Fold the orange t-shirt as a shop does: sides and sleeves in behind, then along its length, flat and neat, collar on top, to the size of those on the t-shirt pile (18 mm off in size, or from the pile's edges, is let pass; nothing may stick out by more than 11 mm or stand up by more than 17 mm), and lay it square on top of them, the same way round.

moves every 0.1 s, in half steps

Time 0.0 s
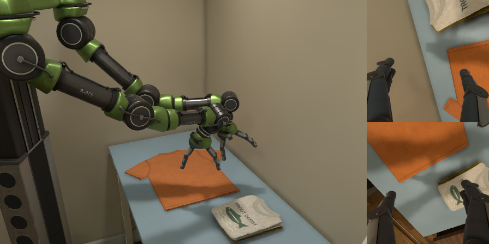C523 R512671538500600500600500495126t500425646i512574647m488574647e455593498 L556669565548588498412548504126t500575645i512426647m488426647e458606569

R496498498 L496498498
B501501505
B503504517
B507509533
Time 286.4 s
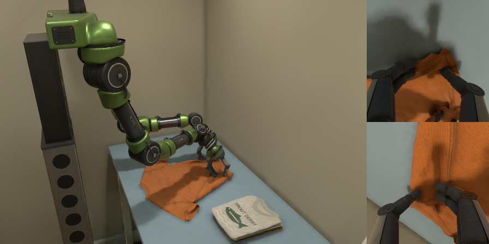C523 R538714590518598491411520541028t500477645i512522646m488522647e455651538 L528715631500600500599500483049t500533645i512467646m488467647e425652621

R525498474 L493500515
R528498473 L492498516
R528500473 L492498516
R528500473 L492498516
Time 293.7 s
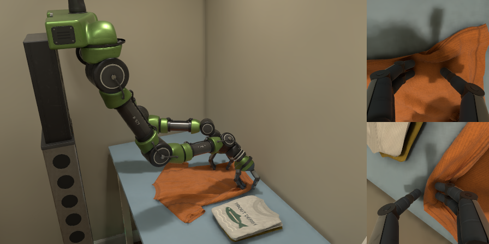C523 R568714562519598491411520541027t500477645i512522646m488522647e468649532 L542716609500600500598500479050t500533645i512466646m488467646e439646615

L496512498500500500500i500501501
hold
R500500500i500501501m500501500 Lm500501500
Lt500501500i500502501
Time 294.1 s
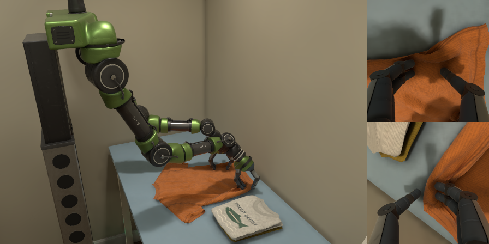C523 R568714562518598491411520541027t500477645i512522646m488521647e468649532 L542716609500600500598500479050t500533645i512466646m488466646e440646615

hold
Lt500502501
Rm500501500
Lm500502501
hold
L496510500i500503501
R500500500501500498500
L492510503
L489508504498500499500
L485506509
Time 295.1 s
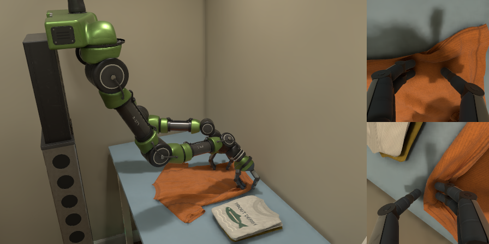C523 R568714562519598492411521541028t500477645i512522647m488522646e467649532 L542716609500600500598500479050t500535646i512468647m488468647e439646615

L481506513
L477506516m500499500
R498502499 L474506519
L474506519t500499499i500497501
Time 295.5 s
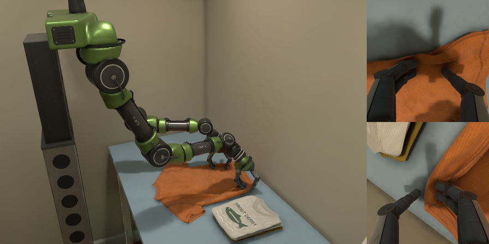C523 R568714562519598492411521541028t500477645i512522647m488522646e467649532 L539716611500600500598500479048t500535646i512472646m488470647e436648616

L471506520i500495501m500497500
L470506521i500494501
L470506521t500499500i500493501m500496500
L469506523i500492501m500496500
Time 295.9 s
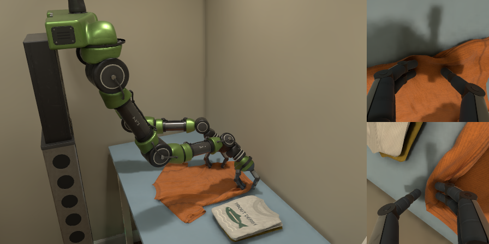C523 R568714562519598492411521541028t500477645i512522647m488522646e467649532 L535716614500600500598499479047t500534645i512472646m488469646e432650617

Rm500499500 L469506523i500491501m500496500
L469506523
L469506525i500491501m500497500
L468506527i500491502m500496501
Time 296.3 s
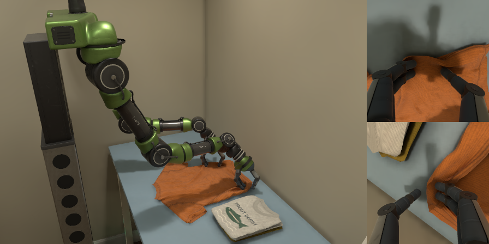C523 R568714562519598492411521541028t500477645i512522647m488522646e467649532 L531716618501600499598499479049t500534645i512469646m488468646e428651618

L465506528
L465506528t500499500i500492501
R500504500 L465506528i500492501
L465508528
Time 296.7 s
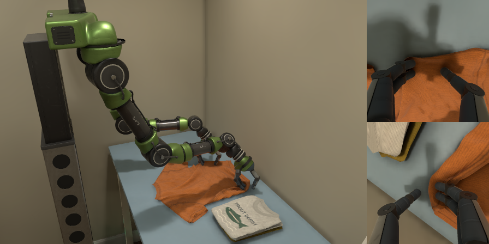C523 R568714562519598492411521541028t500477645i512522647m488522647e467649532 L527716622501600499598499479050t500534645i512467647m488468646e423653619

L469508525
L472508522m500496501
L476506518t500499500
hold
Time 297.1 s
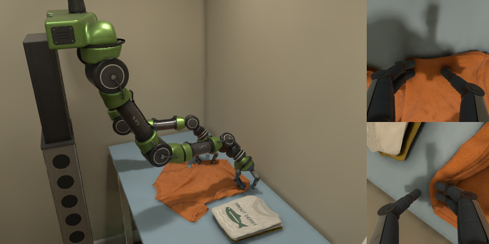C523 R568714563519598492411520541028t500477645i512523647m488523647e468649532 L523716625500600499598499479050t500534646i512467646m488467646e420654619

R499502497
Rm500498500 L491508505
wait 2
Ri500500499m500497500
L491506505
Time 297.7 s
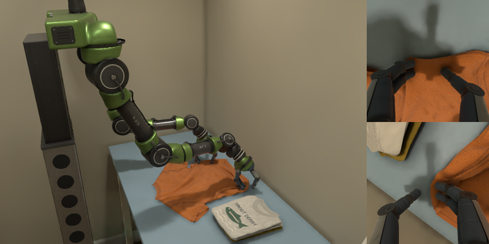C523 R568714562519598492411521541028t500477645i512522646m488523647e467649532 L523716626500600499598499479050t500534646i512467647m488467647e419654619

R499498497 L491502505t500498500i500494502
R499492497499500502500 L491496505502500501500
R498482499498500504500 L492486503
R496472498500500504500t500499501i500500501m500499500 L492474503t500499500i500499500m500500501
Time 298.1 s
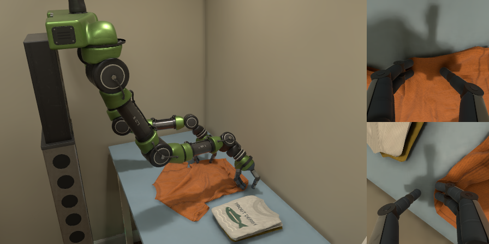C523 R568713562517598491411519541027t500477645i512522646m488521647e467649532 L522715626500600500598500479052t500533646i512462648m488464647e419654619

R493460501502498505500t500499500m500501500 L492462503t500501500i500503499m500502500
R489456499504496506500t500499500m500502500 L491454505t500499499i500502498m500502499
R485452500504494506500 L489450506t500501500i500504499m500503499
R483452499504494506500t500499500i500501500m500502500 L486450507t500499500i500501499
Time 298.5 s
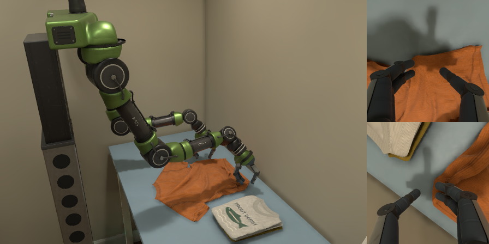C523 R566706562514599494410516540029t500476645i512522647m488522647e467649531 L520708627500600500598500479049t500533645i512466647m488467647e417655619

R480452500501494507500 L484452510t500496499i500504499m500504499
R473452501501492507500 L481454513t500499500i500501500m500501500
R464452506503490508500 L475454517t500495499i500504499m500504499
R455452508503488508500t500499500m500501500 L470454521500498500500t500501500i500499500m500499500
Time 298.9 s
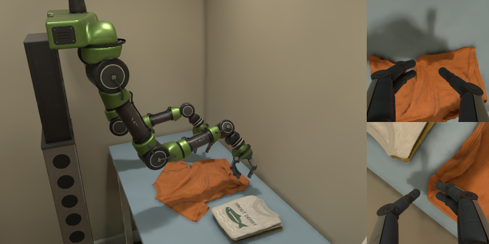C523 R562699563511599495408512536030t500476645i512523647m488523647e464650530 L518701629500600500598500479045t500530645i512468646m488469646e415655619

R447452511503486508500 L463454527t500497500i500502500m500503500
R437452513501484507500i500501500 L459454532t500501501m500501501
R430452514501480507500 L455456536t500499500m500501500
R422454517501480507500 L450458541501498503500t500493499i500506500m500505499
